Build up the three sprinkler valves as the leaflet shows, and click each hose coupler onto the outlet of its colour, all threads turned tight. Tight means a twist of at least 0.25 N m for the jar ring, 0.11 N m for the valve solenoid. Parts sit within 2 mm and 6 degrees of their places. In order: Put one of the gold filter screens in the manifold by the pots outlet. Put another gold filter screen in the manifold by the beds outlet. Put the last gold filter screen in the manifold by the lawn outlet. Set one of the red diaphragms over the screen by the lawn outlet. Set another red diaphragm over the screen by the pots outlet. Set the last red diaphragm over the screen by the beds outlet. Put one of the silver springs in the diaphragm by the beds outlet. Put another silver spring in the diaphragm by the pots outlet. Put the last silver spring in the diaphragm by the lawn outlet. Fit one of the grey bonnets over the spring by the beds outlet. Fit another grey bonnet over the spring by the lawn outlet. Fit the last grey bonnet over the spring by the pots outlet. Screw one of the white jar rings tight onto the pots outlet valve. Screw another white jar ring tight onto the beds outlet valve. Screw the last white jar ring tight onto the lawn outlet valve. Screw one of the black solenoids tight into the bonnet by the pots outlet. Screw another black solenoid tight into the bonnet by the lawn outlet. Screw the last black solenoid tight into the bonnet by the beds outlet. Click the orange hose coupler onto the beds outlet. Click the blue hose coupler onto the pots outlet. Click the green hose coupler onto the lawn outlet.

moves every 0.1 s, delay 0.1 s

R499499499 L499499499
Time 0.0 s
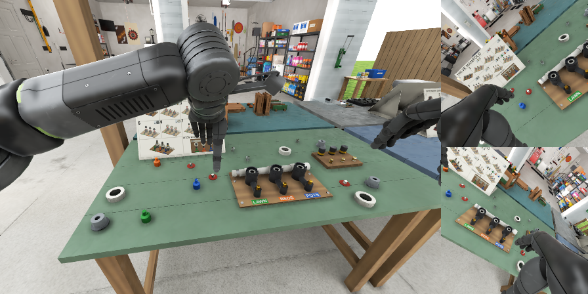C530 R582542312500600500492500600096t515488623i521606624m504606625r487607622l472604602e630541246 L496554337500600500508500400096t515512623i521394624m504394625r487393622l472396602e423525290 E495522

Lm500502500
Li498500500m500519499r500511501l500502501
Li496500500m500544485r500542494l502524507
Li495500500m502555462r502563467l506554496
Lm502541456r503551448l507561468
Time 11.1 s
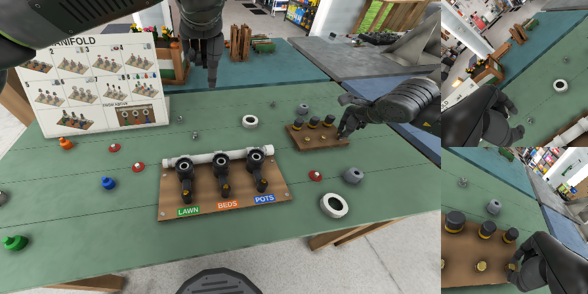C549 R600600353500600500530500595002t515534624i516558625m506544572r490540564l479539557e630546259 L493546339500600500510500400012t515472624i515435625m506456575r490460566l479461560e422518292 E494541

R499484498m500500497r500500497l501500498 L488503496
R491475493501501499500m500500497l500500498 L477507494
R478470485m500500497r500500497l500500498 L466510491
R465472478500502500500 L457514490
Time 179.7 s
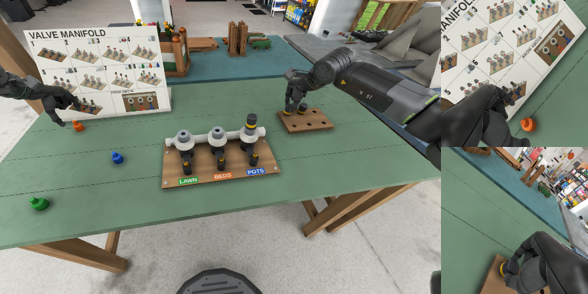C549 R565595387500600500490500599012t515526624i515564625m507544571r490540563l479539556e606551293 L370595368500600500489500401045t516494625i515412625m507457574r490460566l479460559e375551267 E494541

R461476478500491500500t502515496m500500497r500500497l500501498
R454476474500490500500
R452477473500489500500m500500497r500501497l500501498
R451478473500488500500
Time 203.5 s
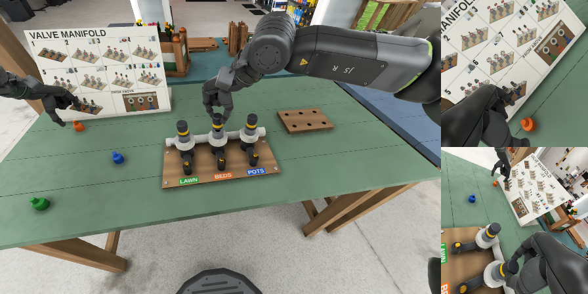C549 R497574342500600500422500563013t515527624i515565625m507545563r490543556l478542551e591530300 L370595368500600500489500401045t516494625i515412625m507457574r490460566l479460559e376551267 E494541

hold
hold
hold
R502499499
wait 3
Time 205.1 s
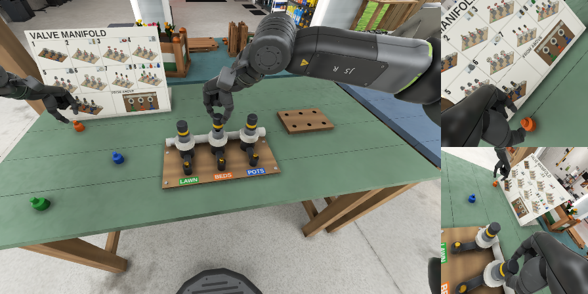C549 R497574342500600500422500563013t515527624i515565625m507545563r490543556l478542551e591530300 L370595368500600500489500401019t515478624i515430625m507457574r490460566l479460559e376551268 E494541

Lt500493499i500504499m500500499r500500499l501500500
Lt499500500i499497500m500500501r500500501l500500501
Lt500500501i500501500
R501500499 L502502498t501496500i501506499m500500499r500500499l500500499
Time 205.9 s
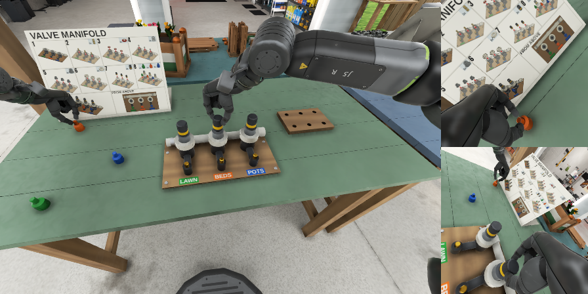C549 R497575342499600500422499563013t515527624i515565625m507545563r490543556l478542551e591531301 L370599368500600500490500400008t516470623i516438624m507457573r490460565l479461558e375552267 E494541

R501501499500528500500 L501504499
R501500499500541500500
R502499499501546500500
R502499499500548500500
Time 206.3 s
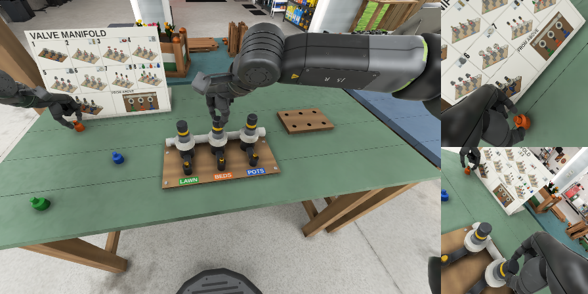C549 R497576342499600500453499588013t514528624i515565625m507545563r490543556l478542551e588527301 L370601368500600500490500400016t515475624i515432625m507457575r490460566l479461559e375553267 E494541

R502500499500548500500e460480506
R501499499500538500500
R501499499501519500500
hold
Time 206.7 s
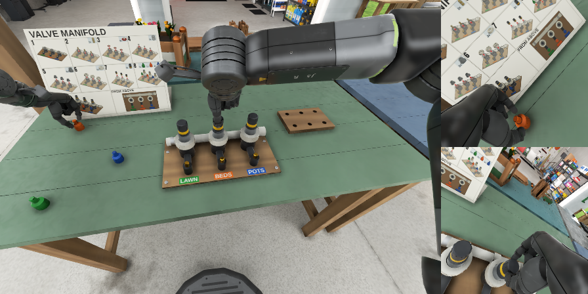C549 R498576342500600501510499600013t514528624i515565625m507545563r490543556l478542551e575519303 L370601368500600500490500400016t515475624i515432625m507457575r490460566l479461559e376553266 E494541

hold
hold
R501500494499500500500t501510498i502489497
R502500488498499500500t500503499i500496499
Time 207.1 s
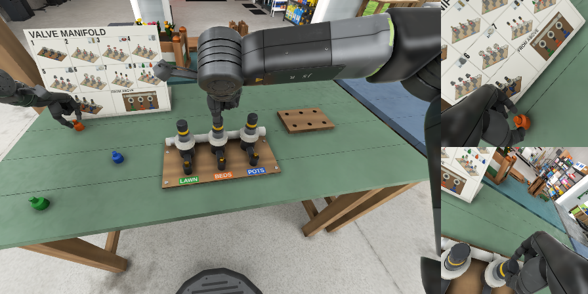C549 R497576342500600502511498599013t514528624i515565625m507545563r490543556l478542551e573518303 L370601368500600500490500400016t515475624i515432625m507457575r490460566l479461559e375553266 E494541

R507500484498495500500t500499500i500499500
R513501480499490500500t499496500i500498499
R513501477499487500500t500494501i501495499
R507501477499486500500t500495501i502494499
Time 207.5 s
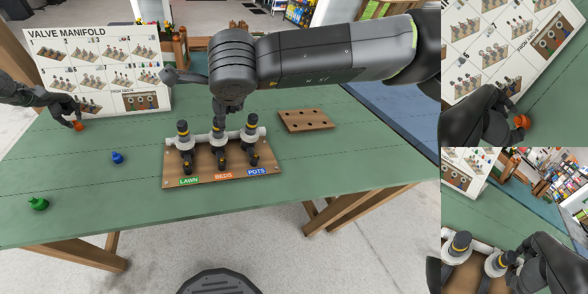C549 R501576336500600501503499600018t514528623i514575626m507545563r490543556l478542551e578518301 L370601367500600500490500400016t515475624i515432625m507457575r490460566l479461559e375553266 E494541

R497500482499486500500t500495500i501497499m500499502r500499501l500499501
R491500489500486500500t500496500m500499505r500500503l500500503
R486500498500486500500i501503500m500498507r500499504l500499504
R485501507499486500500m500499507r500497505l501497504
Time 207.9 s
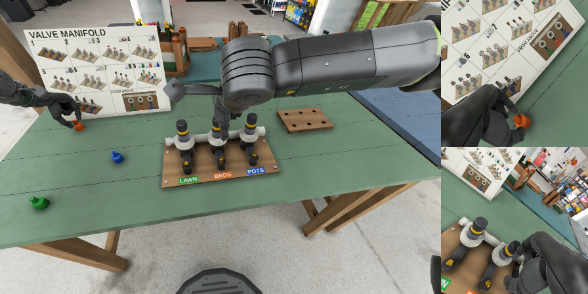C549 R499576331500600501482499598019t514522624i515567624m507544568r490543559l478541554e582520301 L370601368500600500490500400016t515475624i515432625m507457575r490460566l479461559e375553267 E494541

R489501515499487500500i501507501r500498506l501498505
R496501519500487501500i500509502m499501503r500500503
R507500519500487501500i499511502m499501503r500500503
R515499514500487501500i499508501m500500502r500500502l501500502
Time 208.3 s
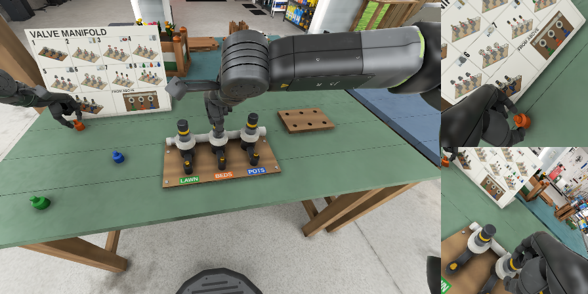C549 R496576337500600500464500593022t514521624i517573626m506544573r490541564l478539558e585523301 L371601368500600500490500400016t515475624i515432625m507457575r490460566l479461559e376553267 E494541

R521499507500488500500i498505500
R523499499500488500500
R521499491500487500500i499497499r500499501e525505488
R516499486500487500500i500493499
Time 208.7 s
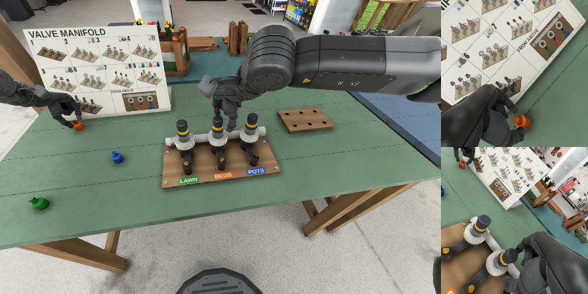C549 R504577338500600500448500585027t514521624i514583626m506543574r490541566l479539560e594527297 L370601367500600500490500400016t515475624i515432625m507457575r490460566l479461559e375553266 E494541

R507499484500487500500i501490499
R498499485500487501500i502489500
R488499489500486501500i502491500
R482500496500486500500i501496500
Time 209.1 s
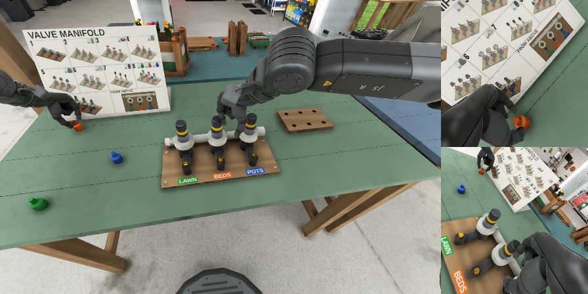C549 R505576334500600500436500577021t514521624i514571625m507543574r490540566l479539560e597528295 L370600367500600500490500400016t515475624i515432625m507457575r490460566l479461559e374553266 E494541

R481501505499486499500
R485501513499486500500i500504501
R494501518500487500500i500508502
R502500519500488501500i499510502
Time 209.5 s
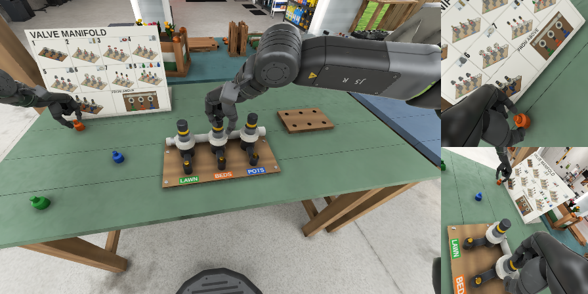C549 R498576337500600500420500560018t514521624i517565624m507543574r490540566l479539560e594531300 L370601368500600500490500400016t515475624i515432625m507457575r490460566l479461559e376553267 E494541

R503500517501493500500i498510501
R499501512i498505500
R496499504500500500500i498501500
R498499500i500499500
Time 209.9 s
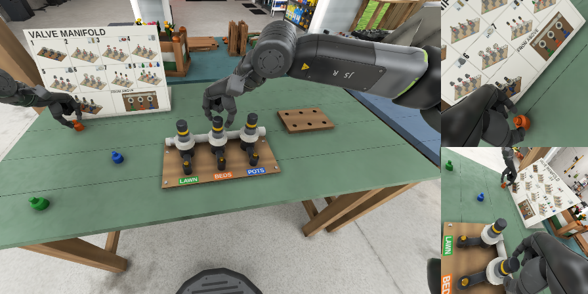C549 R497577341500600500416500555024t514521624i515576626m506543574r490540566l479539560e591533300 L370601367500600500490500400016t515475624i515432625m507457575r490460566l479461559e375553266 E494541

Ri500497500
R501499499
hold
R503499498
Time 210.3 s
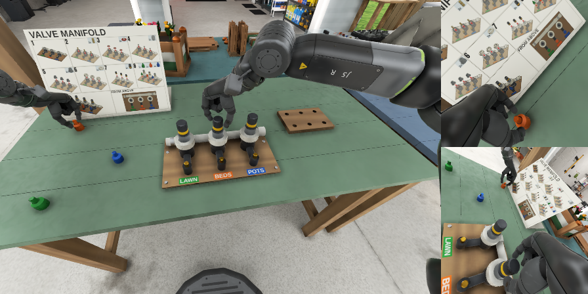C549 R497577342500600500417500555022t514521624i515573626m506543574r490540566l479539560e591533301 L370601368500600500490500400016t515475624i515432625m507457575r490460566l479461559e375553266 E494541

R507498495
R512498496
R518498500
R522500500i500497499e514502492
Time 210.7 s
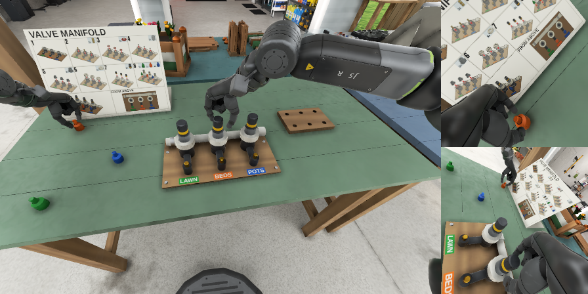C549 R500576341500600500417500555024t514521624i515577626m506543574r490540566l479539560e594533300 L370601367500600500490500400016t515475624i515432625m507457575r490460566l479461559e375553266 E494541

R523500495i501493499e517499489
R517500487i502489499e515499490
R507499481i502488499
R495499481i502491499
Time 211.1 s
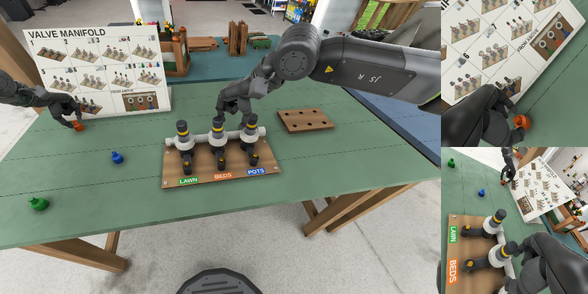C549 R507577338500600500417500556023t514521624i514575625m506543574r490540566l479539560e600533295 L370600367500600500490500400016t515475624i515432625m507457575r490460566l479461559e375553266 E494541

R484499485
R479501494
R479501504i500504501
R485501512i500507502
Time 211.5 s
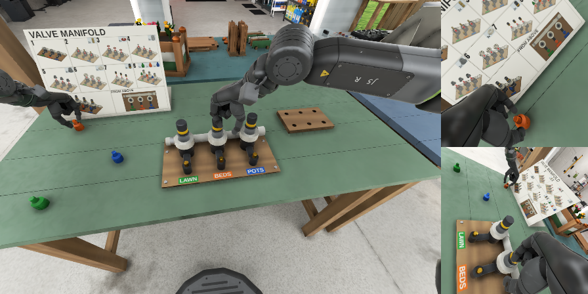C549 R502576335500600500417500555017t514521624i516563623m507543574r490540566l479539560e598532297 L370600368500600500490500400016t515475624i515432625m507457575r490460566l479461559e375553267 E494541

R495501518i499510502
R500500518i498511502
R499500515i498510501
R497500508i498504500
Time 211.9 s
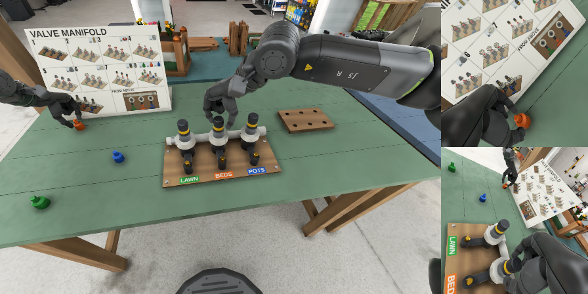C549 R499577340500600500416500555023t514521624i516574626m506543574r490540566l479539560e593532300 L370601368500600500490500400016t515475624i515432625m507457575r490460566l479461559e376553267 E494541

Ri499500500
R499498499i500497500
hold
hold
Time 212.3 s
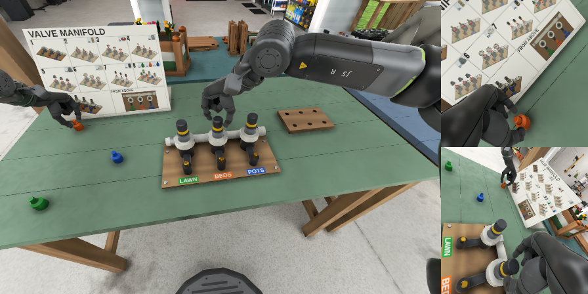C549 R497577341500600500417500555023t514521624i515574626m506543574r490540566l479539560e591532301 L370600367500600500490500400016t515475624i515432625m507457575r490460566l479461559e375553266 E494541

Rt501501501i500496500
Rt501504501i500494500
Ri500494499
Rt500505500i500493500
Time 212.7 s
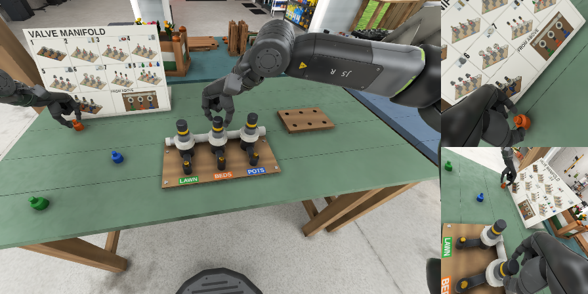C549 R497577341500600500417500555017t515524625i515569626m506543574r490540566l479539560e591532301 L370600367500600500490500400016t515475624i515432625m507457575r490460566l479461559e375553266 E494541

Rt500506500i500494500
Rt500506500
Rt500505498i500494498
Rt501515495i502484495m500500498r500500498l500500498
Rt502524491i504475490m500500497r500500497l500500497
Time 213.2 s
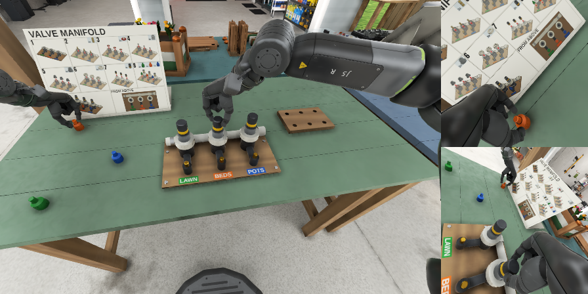C549 R497577341500600500417500555012t515527624i515565626m507543574r490540566l479539560e591532301 L370600367500600500490500400016t515475624i515432625m507457575r490460566l479461559e375553266 E494541

Rt503527490i505473489m500500497r500500497
Rm500500497r500500497l501500497
Rm500500497r500500497
Rm500500497r500500497l501501498
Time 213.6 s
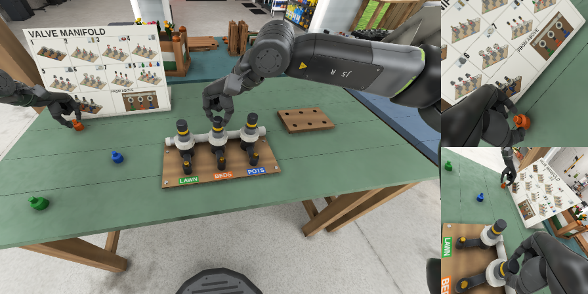C549 R497577342500600500417500555011t515528624i517565625m507543570r490540562l479539556e591532301 L370600367500600500490500400016t515475624i515432625m507457575r490460566l479461559e375553266 E494541

Ri503473489m500500497r500500497l500500498
R500499499500503500500
R500499499500518500500t503526491m500500497r500501497l500500498
R500499498500534500500t506526491m500500497l500501498
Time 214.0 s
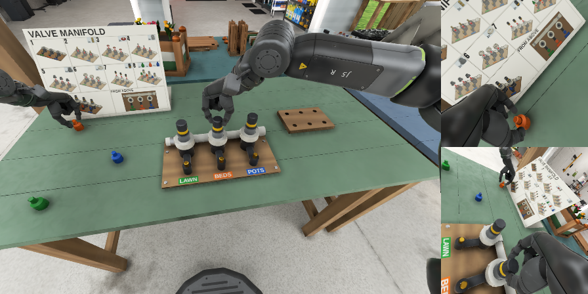C549 R497577342500600500422500563009t511529624i524562626m507544566r490540559l479539554e591531300 L370600367500600500490500400016t515475624i515432625m507457575r490460566l479461559e375553266 E494541

R500499498500544500500t510526491
R500499498500546500500t512526491i495475489m500501498r500501499l500501499e473475503
R500498498500547500500t514526490i495475488l500501499
R500498499500547499500
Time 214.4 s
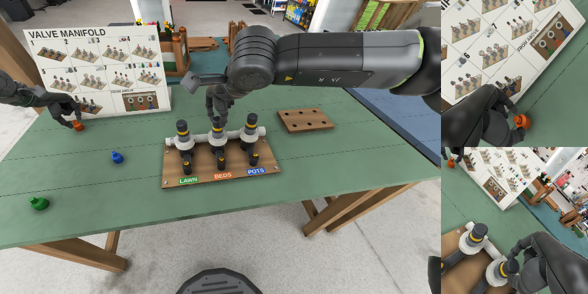C549 R497577342500600499474501597010t511529624i522563626m507544563r490541557l478541552e582522301 L370601368500600500490500400016t515475624i515432625m507457575r490460566l479461559e375553266 E494541

R501499499500547499500t514527490m500501499r499501499l500501499
R500499498501545500500
R500498498501541500500
R499498499500536500500
